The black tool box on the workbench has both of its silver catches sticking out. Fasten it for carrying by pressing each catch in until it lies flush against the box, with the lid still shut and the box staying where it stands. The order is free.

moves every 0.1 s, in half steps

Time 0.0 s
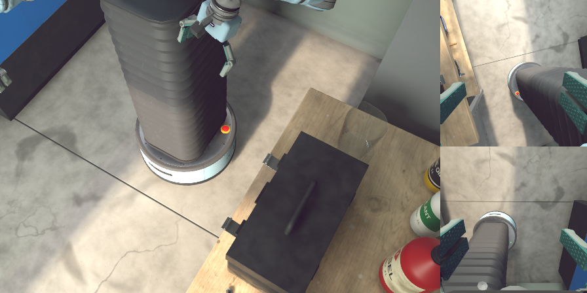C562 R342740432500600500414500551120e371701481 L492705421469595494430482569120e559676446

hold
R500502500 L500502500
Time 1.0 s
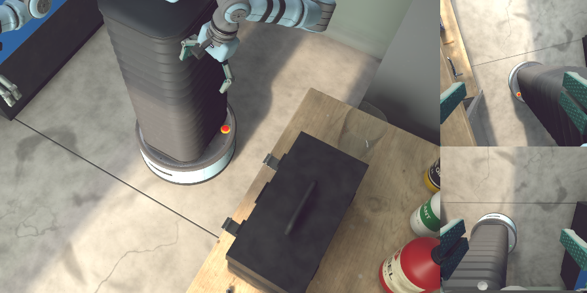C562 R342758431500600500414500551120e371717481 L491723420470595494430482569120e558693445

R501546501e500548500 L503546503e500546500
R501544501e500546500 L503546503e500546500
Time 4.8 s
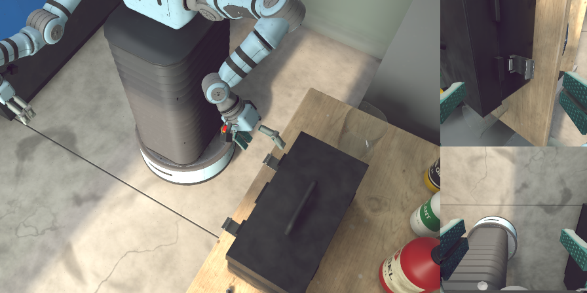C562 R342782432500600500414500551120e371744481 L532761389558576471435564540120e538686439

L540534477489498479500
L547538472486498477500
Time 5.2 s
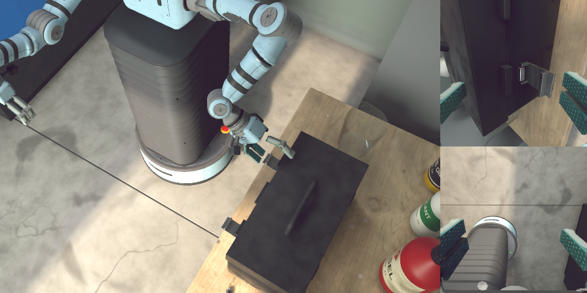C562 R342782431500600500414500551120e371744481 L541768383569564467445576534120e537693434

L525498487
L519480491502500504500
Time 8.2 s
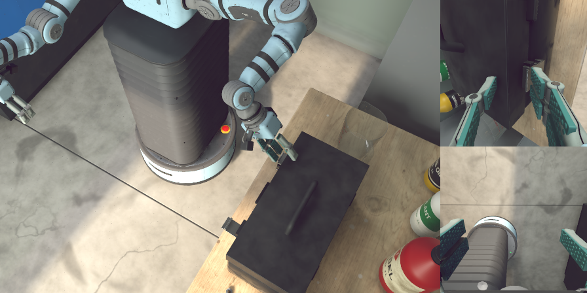C562 R341782432500600500414500551120e371744481 L544758382555579473433561542053e548696442

L482478502497502500540
L459468506496504502540
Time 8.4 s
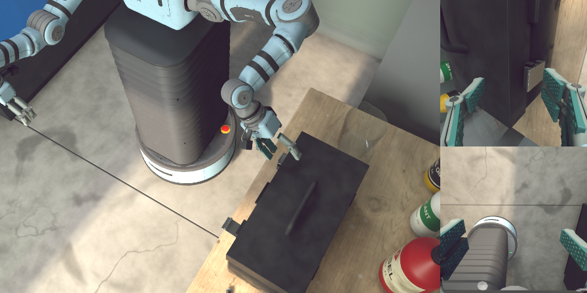C562 R342782431500600500414500551120e371744481 L542756381555579472433561542089e548694443

L436466496488510508540
L424474477479518514521
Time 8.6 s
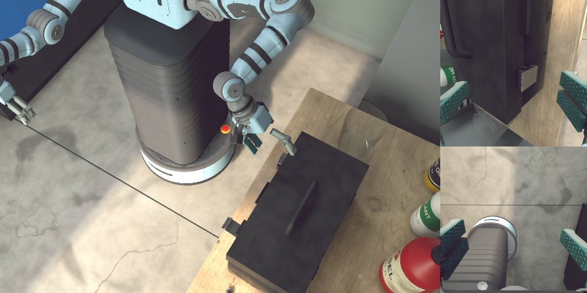C562 R342782432500600500414500551120e371744481 L535752381551579465433562541119e544689443

L420488451475524518500
L425500431475524518500
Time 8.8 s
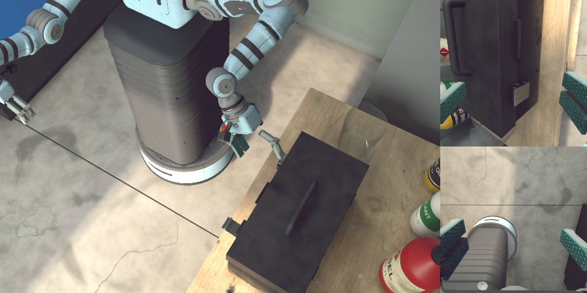C562 R341782432500600500414500551120e371744481 L527751376544578455433562541119e540684443

L425508419475526518500
L424512412474526517500
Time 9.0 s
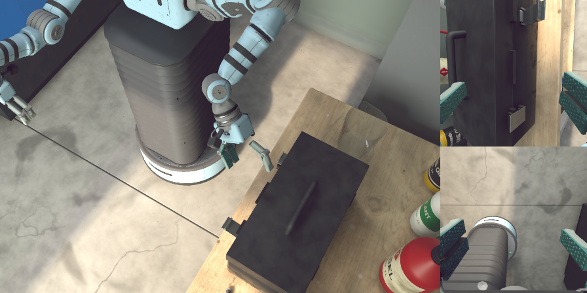C562 R342782431500600500414500551120e371744481 L519753367536576445433561541119e534681440

L426516412473526518500
L429518411473526518500
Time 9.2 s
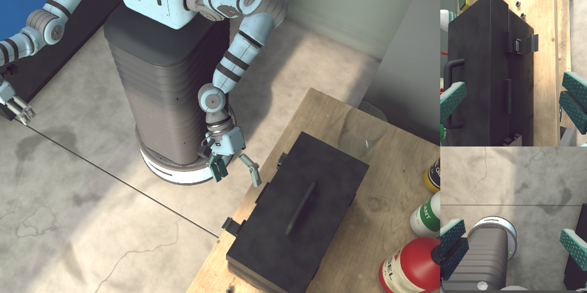C562 R341782432500600500414500551120e371744481 L512755357527572436432561541119e527681436

L441520414473528518500
L448522418473528518500
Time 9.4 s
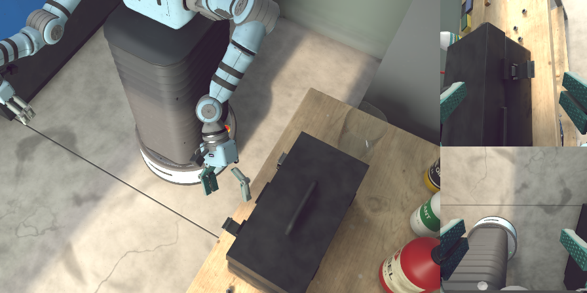C562 R341782432500600500414500551120e371744481 L506757348517567428432561541119e522683432

L463520437474524517500
L475514456479520514500
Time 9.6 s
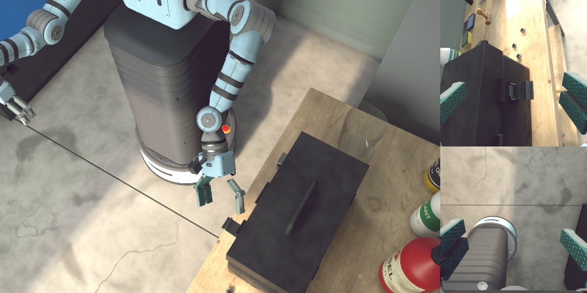C562 R342782431500600500414500551120e371744481 L502759342509562422432561541119e520686429

L486506479489514509500
hold
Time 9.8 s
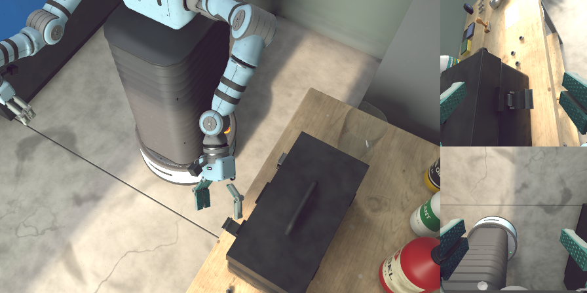C562 R342782431500600500414500551120e371744481 L501760340505560420432561542119e521688428

hold
hold
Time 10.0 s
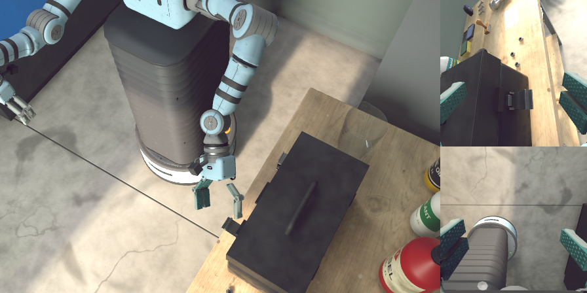C562 R342782432500600500414500551120e371744481 L501759341504560420432561542119e522688428

L516518488494500489500
L534536477490498478500
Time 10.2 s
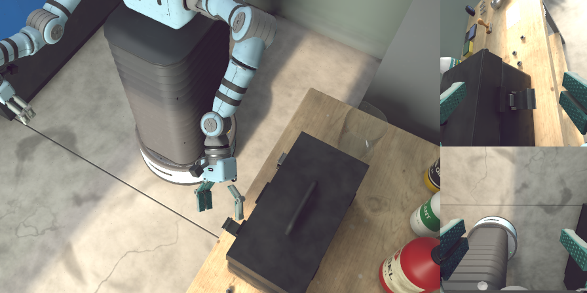C562 R342782432500600500414500551120e371744481 L503762339507557418435565540119e521689427

L541540473490496472500
L538530476493494475500
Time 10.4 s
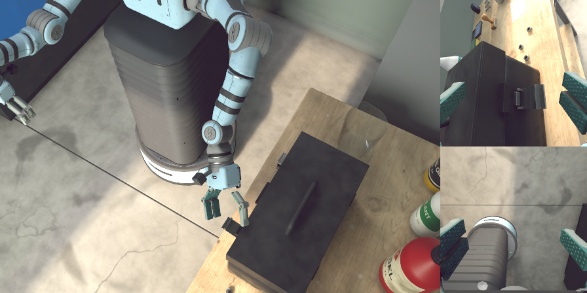C562 R342782431500600500414500551120e371744481 L508766336514554417441572537119e519693424

L533514481495494485500
L526498486500496494500
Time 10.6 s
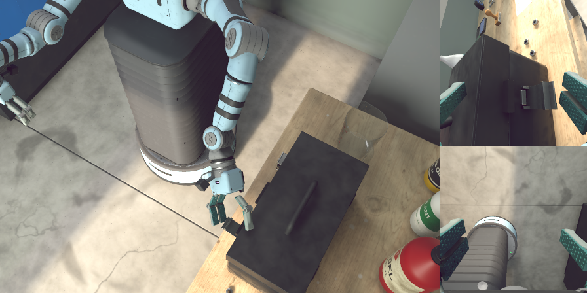C562 R342782431500600500414500551120e371744481 L511767334517552416444575535119e517695423

L521480492506496503500
L518464492512494508500
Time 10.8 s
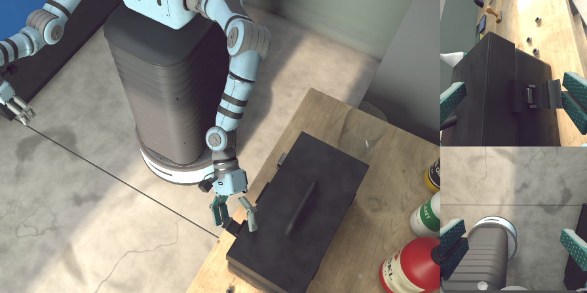C562 R342782432500600500414500551120e371744481 L513765333517555418442573537120e518695423

L521460489515492511500
L521466489516494512500
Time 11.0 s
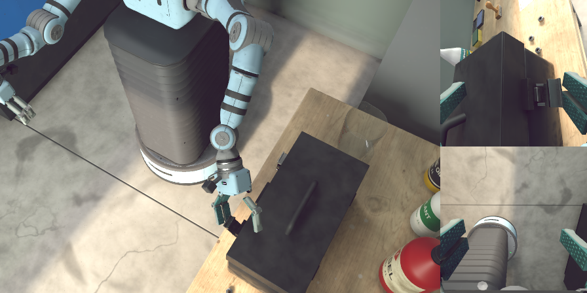C562 R342782432500600500414500551120e371744481 L515761332517561422438568539119e520693425

L510484501516494515500
L497502516513496515500
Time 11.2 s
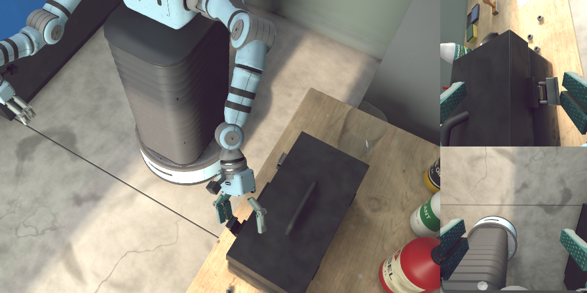C562 R342782431500600500414500551120e371744481 L515759332515566426434562542119e521692426

L495508517509496508500
L498502509503498503500
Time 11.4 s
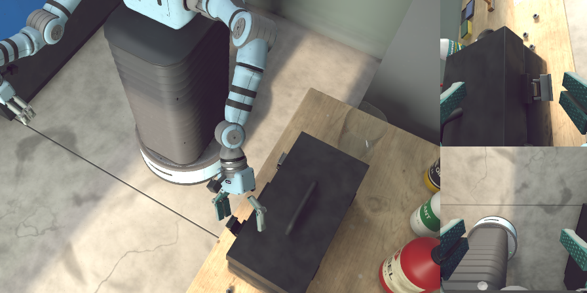C562 R342782432500600500414500551120e371744481 L515760334514568428432559543119e521692426

hold
L500500500
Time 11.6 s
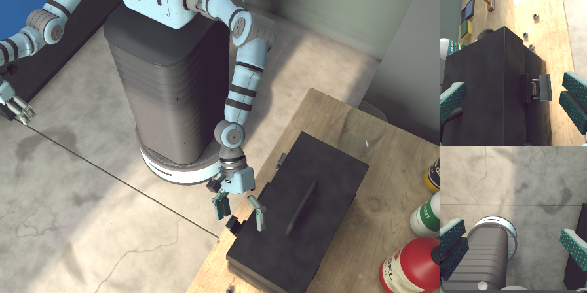C562 R342782432500600500414500551120e371744481 L515760334514568428432559543119e521692426

L501500499500500500460
L500500500500500500460
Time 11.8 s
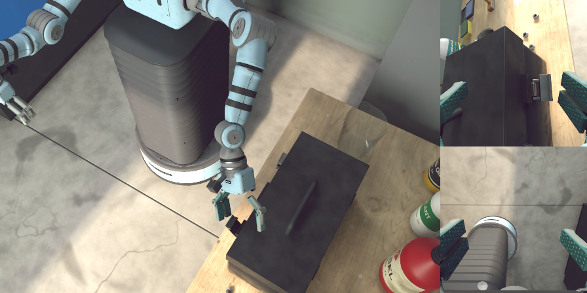C562 R342782432500600500414500551120e371744481 L515760334514568428432559543111e521692426

L499500501500500500460
L500500503500500500460
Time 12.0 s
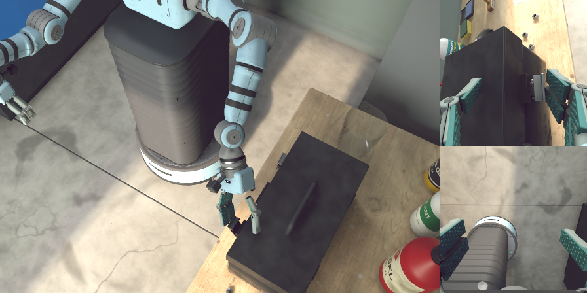C562 R342782432500600500414500551120e371744481 L515760334514568428432559543076e521692426

L503500500500500500460
L500506500501500501490
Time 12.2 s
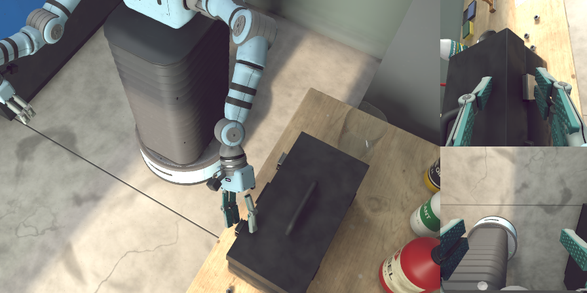C562 R341782432500600500414500551120e371744481 L515758335514567427432560542053e522691426

L500512497503500500490
L503518494504500501481
